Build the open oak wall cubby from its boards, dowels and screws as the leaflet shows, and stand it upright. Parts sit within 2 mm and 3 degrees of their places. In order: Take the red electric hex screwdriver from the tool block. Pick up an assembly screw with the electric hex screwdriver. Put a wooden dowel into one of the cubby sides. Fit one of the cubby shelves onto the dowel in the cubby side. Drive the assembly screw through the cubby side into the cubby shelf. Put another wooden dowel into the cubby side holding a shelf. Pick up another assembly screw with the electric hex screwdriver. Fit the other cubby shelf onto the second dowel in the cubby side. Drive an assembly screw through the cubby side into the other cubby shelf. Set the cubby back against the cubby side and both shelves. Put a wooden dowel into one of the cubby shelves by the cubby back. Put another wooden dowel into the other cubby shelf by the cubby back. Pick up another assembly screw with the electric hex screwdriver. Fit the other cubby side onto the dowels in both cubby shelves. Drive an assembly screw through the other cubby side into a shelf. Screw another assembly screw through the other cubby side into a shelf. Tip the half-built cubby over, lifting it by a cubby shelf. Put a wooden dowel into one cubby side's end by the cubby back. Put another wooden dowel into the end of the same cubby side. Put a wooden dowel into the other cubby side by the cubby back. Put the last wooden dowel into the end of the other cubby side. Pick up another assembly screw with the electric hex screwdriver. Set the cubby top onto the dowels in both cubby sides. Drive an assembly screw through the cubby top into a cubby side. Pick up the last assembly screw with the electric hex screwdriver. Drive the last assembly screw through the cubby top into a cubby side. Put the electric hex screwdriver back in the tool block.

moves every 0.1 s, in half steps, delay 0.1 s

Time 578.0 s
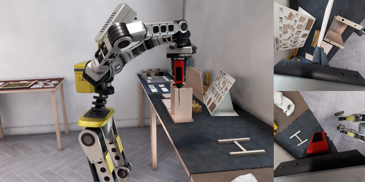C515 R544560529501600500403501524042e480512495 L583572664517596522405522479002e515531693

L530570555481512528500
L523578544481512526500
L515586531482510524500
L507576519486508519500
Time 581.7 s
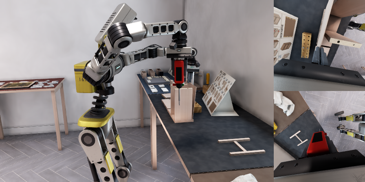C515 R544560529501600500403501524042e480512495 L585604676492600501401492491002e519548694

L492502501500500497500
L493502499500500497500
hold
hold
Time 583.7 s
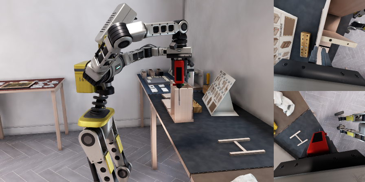C515 R544560529501600500403501524042e480512495 L578603676500600501400500491014e511548703

L500462500
L502460501e498480496
L502464501
L500480500
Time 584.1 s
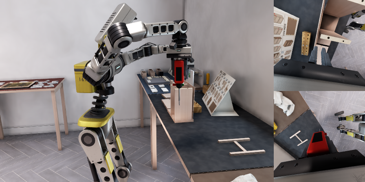C515 R544560529501600500403501524042e480512495 L578595676500600501400500491014e511545702

L500494500
hold
hold
B501500500
B509500499
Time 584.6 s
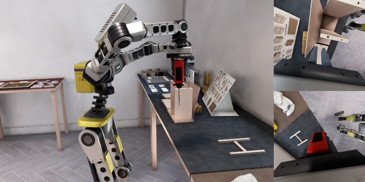C515 R544560529501600500403501524042e480511495 L578592676499600501400500491014e511543701

B521500497
B527500496
B523500497
hold
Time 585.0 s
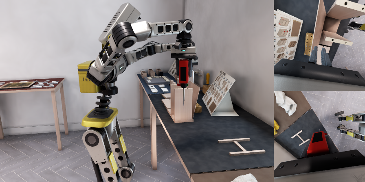C515 R551560527501600500403501525042e486511494 L586592674499600501400500492014e519543700

hold
hold
hold
hold
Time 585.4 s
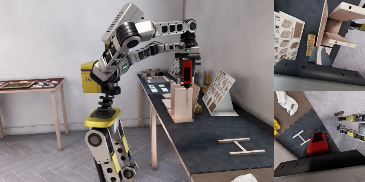C515 R553560526501600500403501525042e489511493 L588592673500600501400500492014e522543699

hold
hold
L502504489500500503500
L508508475499500507503
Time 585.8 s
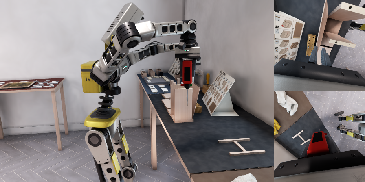C515 R553560526501600500403501525042e489512493 L588592673499600501400500492014e522543699

L514512459498500511500
L516516448497498516513
L517520441497498516500
L516518442497500516500
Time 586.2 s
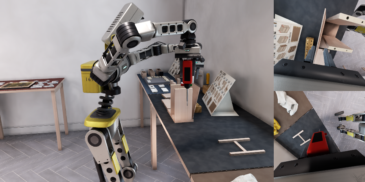C515 R553560526501600500403501525042e489511493 L591595665491600500401491491030e529544691

L512514455497500513500
L509510471498498509500
L505504485
hold
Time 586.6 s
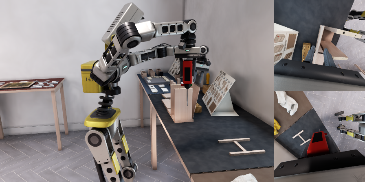C515 R553560526501600500403501525042e489511493 L594598655481598498402481491030e537546680

hold
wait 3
L500498503
hold
hold
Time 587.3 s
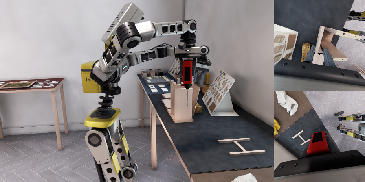C515 R553560526501600500403501525042e489511493 L594598654481598498402481491030e537546679

L500500500
hold
L498506499
L497514500
L496522499502502501500
L496524499
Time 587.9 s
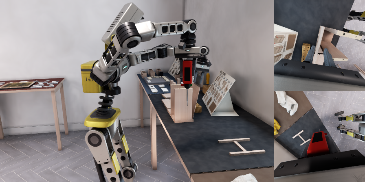C515 R553560526501600500403501525042e489511493 L594600654481598498402481491030e537547680

L496524499
L494522500e498502506
L496516499
L498506499
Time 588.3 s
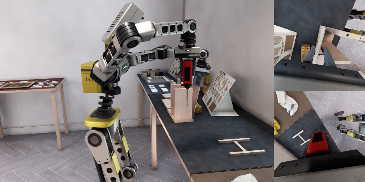C515 R553560526501600500403501525042e489512493 L593605654480598499402480491030e537548681

hold
hold
L500500500500500500470
hold
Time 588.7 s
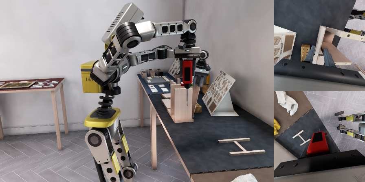C515 R553560526501600500403501525042e489512493 L593606654480598499402480491030e536549681

hold
hold
hold
hold
L492500501501500496500
